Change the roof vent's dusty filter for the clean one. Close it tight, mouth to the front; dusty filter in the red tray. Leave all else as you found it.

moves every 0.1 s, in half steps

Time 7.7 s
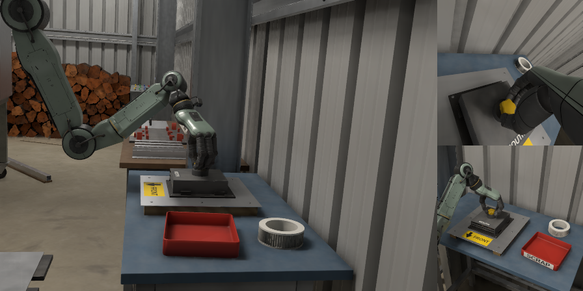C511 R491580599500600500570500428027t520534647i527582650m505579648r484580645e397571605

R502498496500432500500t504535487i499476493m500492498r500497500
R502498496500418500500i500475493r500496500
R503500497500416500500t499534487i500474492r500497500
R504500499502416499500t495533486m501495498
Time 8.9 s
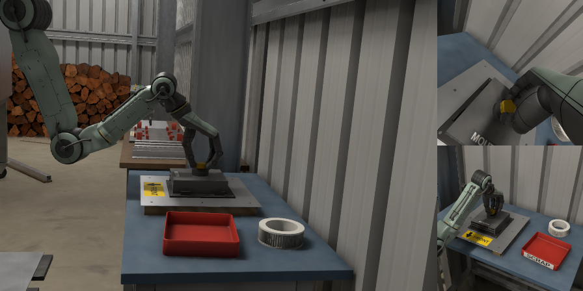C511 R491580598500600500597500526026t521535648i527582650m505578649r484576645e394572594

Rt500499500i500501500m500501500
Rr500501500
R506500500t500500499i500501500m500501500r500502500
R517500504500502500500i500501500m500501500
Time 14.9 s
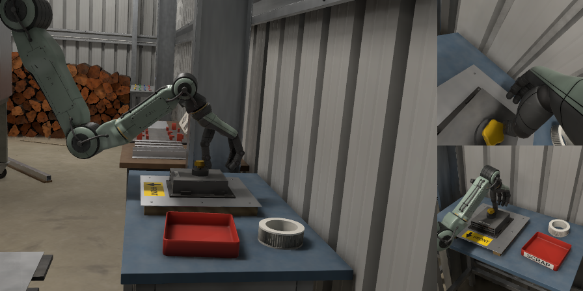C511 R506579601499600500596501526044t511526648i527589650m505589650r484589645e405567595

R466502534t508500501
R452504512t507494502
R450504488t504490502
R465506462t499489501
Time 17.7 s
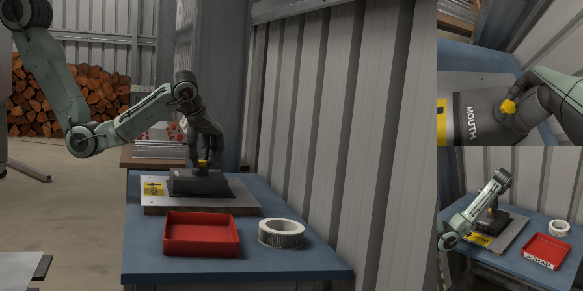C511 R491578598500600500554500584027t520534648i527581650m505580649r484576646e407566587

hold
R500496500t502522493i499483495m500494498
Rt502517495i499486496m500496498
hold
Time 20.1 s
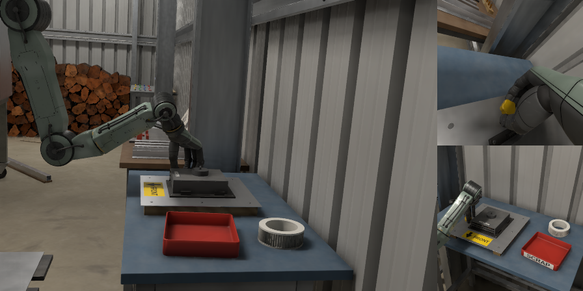C511 R476596627500600500559500581031t519531648i527582651m505581649r484575646e384576599

Rt500499500i500501500m500502500r500503500
Rt500495500i500506500m500506500r500506500
Rt500491500i500508499m500508500r500512500
Rt500493500i500505499r500511500
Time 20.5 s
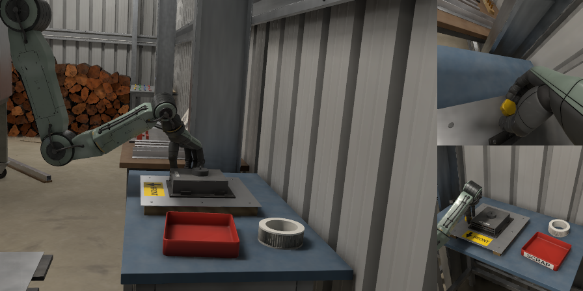C511 R476596627500600500559500581044t519525648i527589650m505588649r484585646e384576599

Rm500502500
hold
R500482500500502500500
R500456500500504500500
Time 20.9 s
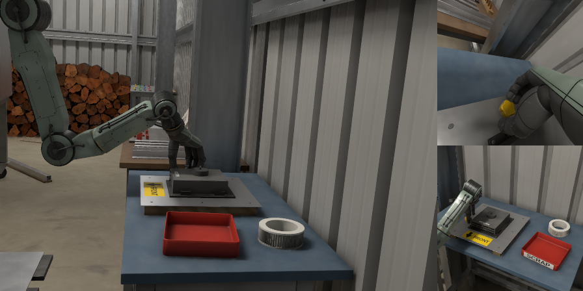C511 R475593627500600500560500580047t519523648i527589650m505588649r484589646e385576599

R502432499500510500500
R503414495500520500500m501501500r500501500
R513420478500526500500t500496500i500504500m501505500r500504500
R528444452500528500500t500493500i500507500m500508500r500508500
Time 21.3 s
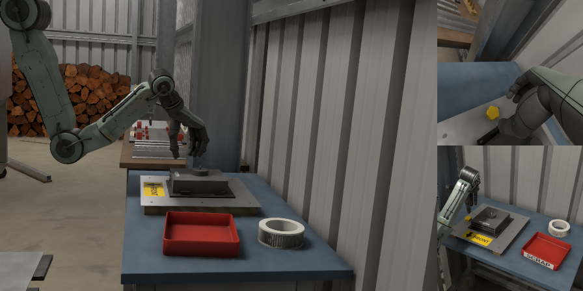C511 R478577624501600500571499570051t519521648i527591650m506591649r484592646e391573599

R541472431498528501500i500507500
R549490416498528501500
R548498414500526500500
R543502421500524500500
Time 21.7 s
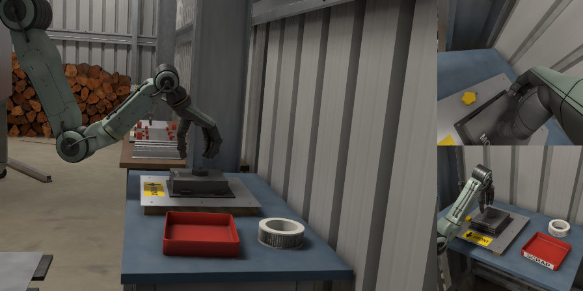C511 R487574605500600501585500553061t519516648i527597650m505596649r484597646e398571594

R531514441499520498500
R518534469499516498500t500501500
R506544489499510498500t500505500i500496500m500497500r500496500
R500542500499504498500i500495500m500496500r500495500
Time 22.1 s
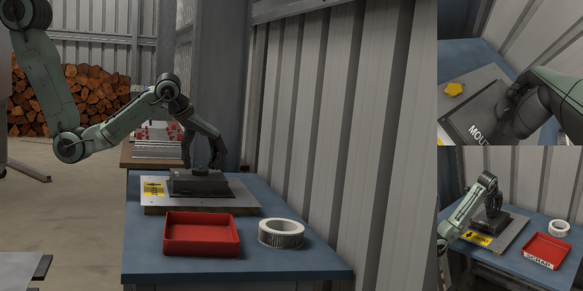C511 R491582599500600501590500544057t519519648i527595650m505595649r484595646e396571592

R498530501i500495500m500496500r500495500
R500514500t501504500i500498500m500499500
Rt501514498i500493499m500497499
Rt501500500i500499500m500500501r500499500
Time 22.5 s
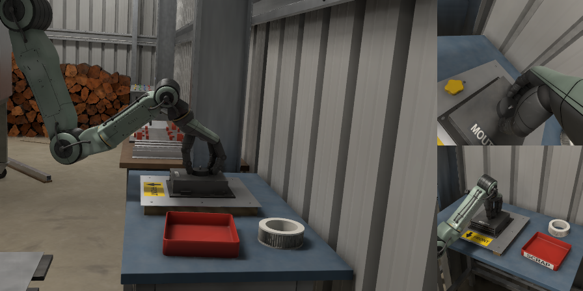C511 R491584599500600500590500544045t520526648i527590650m505591649r484592646e394572593

Rt500508499i500494499m500497500r500495500
Rt502521495i500486498m500493499r500494500
Rt503536489i499478495m501488497
hold
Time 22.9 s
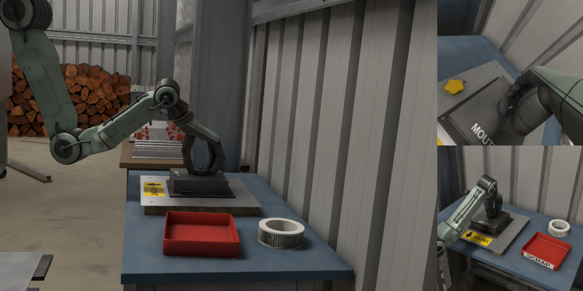C511 R491584599500600500590500544041t520529648i527589650m505589649r484586646e394572593

Rt504536488i499475494m501488497r500498500
Rr500497500
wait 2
R500494500
R500472500
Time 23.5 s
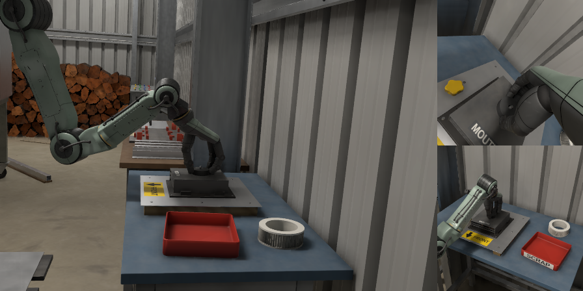C511 R491583599500600500590500544041t520529648i527589650m505589649r484583646e394572593

R500444503
R499422508
R496414520
R491434545
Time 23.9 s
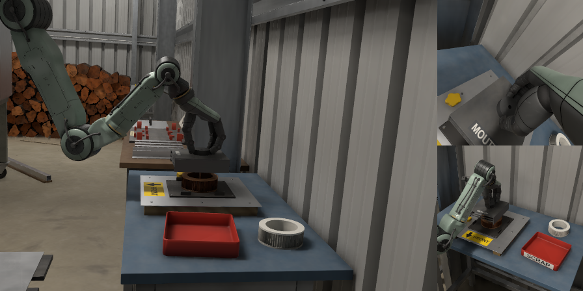C511 R490567602501600500590499544041t520529648i527589650m505589649r484583646e402569592

R486462573
R483484591
R482496595
R480500596
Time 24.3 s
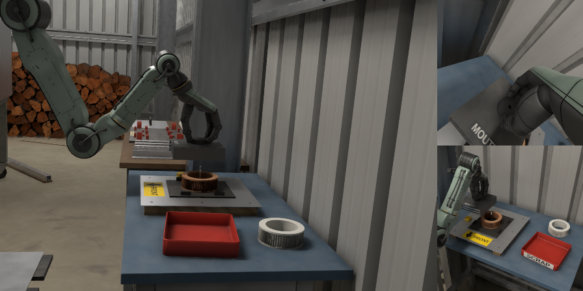C511 R487564622500600500590500544041t520529648i527589650m505589649r484583646e403569600

R483498597
R483498597
R480500596
R480502596
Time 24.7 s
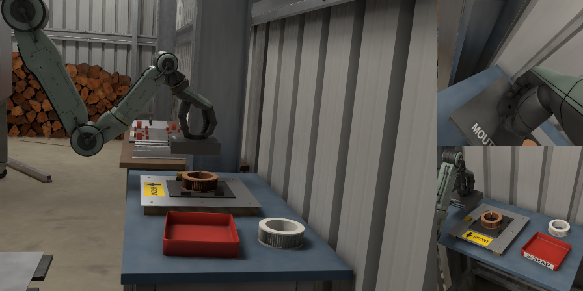C511 R483564644500600500590500544041t520529648i527589650m505589649r484583646e401569609

R483508594
R485528581
R488552563
R492576536
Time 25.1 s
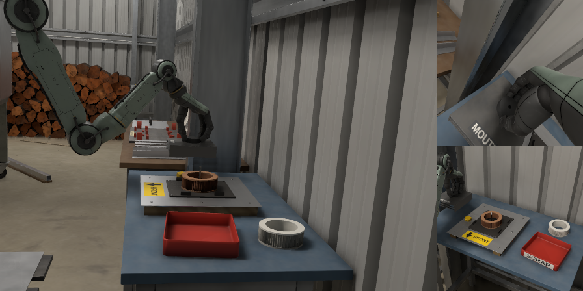C511 R480573661500600500590500544041t520529648i527589650m505589649r484583646e397570616

R495590515
R497590503
R500580497
R502558496
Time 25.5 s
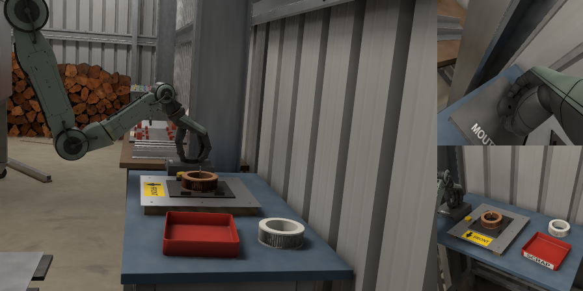C511 R480591662500600500590500544041t520529648i527589650m505589649r484583646e387574612

R500538497500502500500t503527492i499481496m500491498
R500518497t501509498i500493499m500497499
Rt500499500i500501500m500501500
Rr500501500
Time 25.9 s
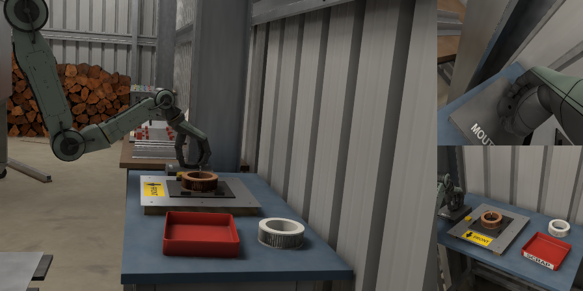C511 R480594662500600500590500544044t520527648i528590650m505590650r484583646e385575611

Ri500501500m500501500r500502500
Rt500500499i500501500m500501500
Rt500498500i500503500m500503500r500504500
Rt500491500i500507500m500507500r500508500
Rt500488501i500510500m500509500r500512500
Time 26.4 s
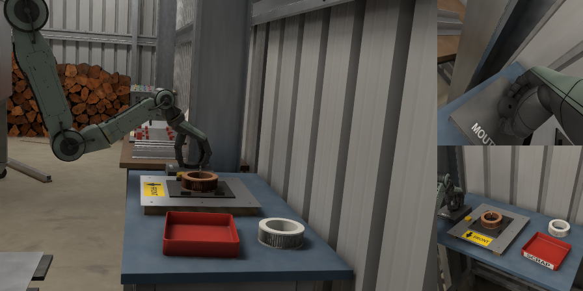C511 R480595662500600500590500544055t519521648i528595650m505595650r484590646e385575611

Rt500491501i500510500m500505500
Rt500496501i499507500
R500496500t500499500i499505499r500503500
R500472500500502500500t500496500i500504500m501504500r500505500
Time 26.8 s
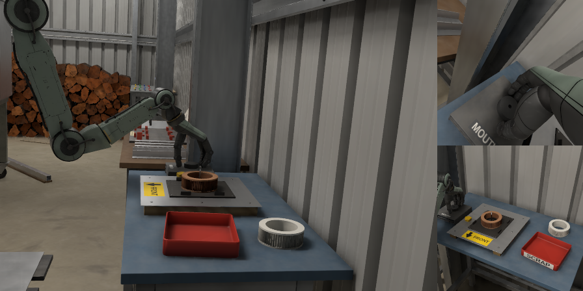C511 R480594662500600500590500543068t519515649i527604649m505599650r484598646e385575611

R500446500500506500500t500493500i500504500m501508500r500508500
R500428494500508500500t500490500i500506500m500511500r500510500
R501424483500508500500t500489500i500508500m500511500r500511500
R509436461500512500500t500488500i500510500m500511500r500511500
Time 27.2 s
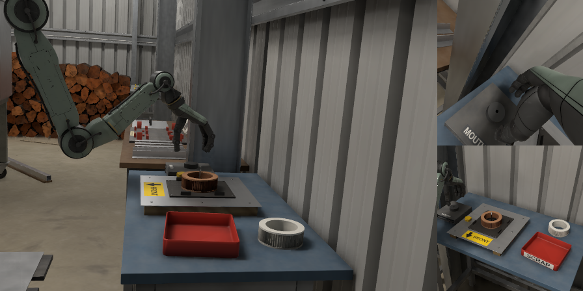C511 R480578659500600500593499538090t519503649i527613650m505611650r484610646e391573614

R513456439498518501500t500488500i500510500m500511500r500511500
R515476426498520501500t500489500i500506501m500511500r500511500
R517492419500518500500t500490498i500504500m500509500r500510500
R516498418500518500500t500494499i500504499
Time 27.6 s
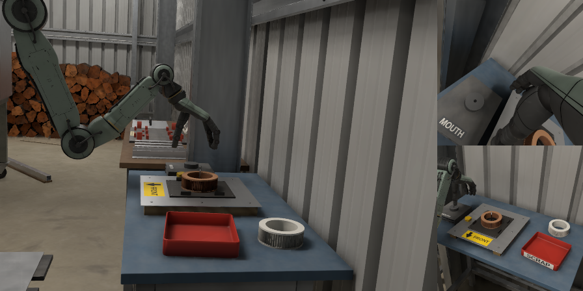C511 R484574642500600501597500524114t519489648i527621650m505624650r484624646e393572611

R516500418498518501500i500504499
R517500419498518501500
R517500419500518500500
R517500419499518498500
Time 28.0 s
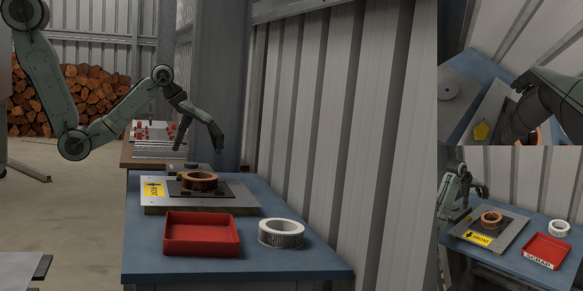C511 R487574623500600501600500510115t519487648i527626649m505625650r484626646e394572605

R517500419497518500500
R516500418497518500500
R516500420499516498500
R515508432500516500500
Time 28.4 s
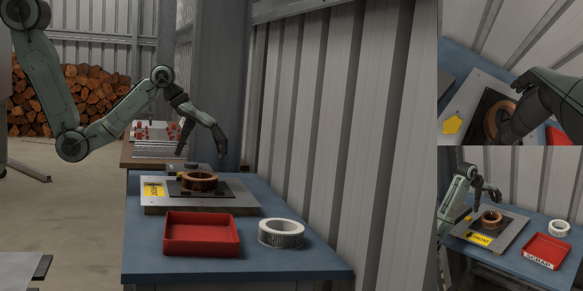C511 R491574605500600500600500497115t519487648i527625649m505625650r484626646e395572600

R512518447498514501500
R507532468497510500500
R501538486499506498500
R499526496
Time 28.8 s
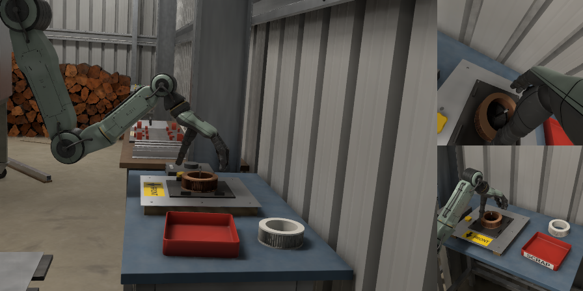C511 R492581599500600500599500490115t519487648i527625649m505625650r484626646e392573598

hold
R501500502
hold
R500504500
R500518500
